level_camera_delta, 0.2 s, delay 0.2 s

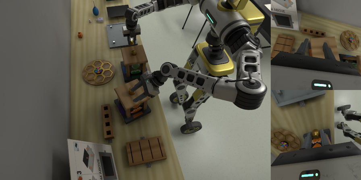R -30 832 922, 0 100 0, 98 0 20, 28. L -7 715 433, -69 71 -13, -19 0 98, 50. Base. Camera 972, -1 84 54, 100 1 0

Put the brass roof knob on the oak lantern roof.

R505412461500498499473 L500500500
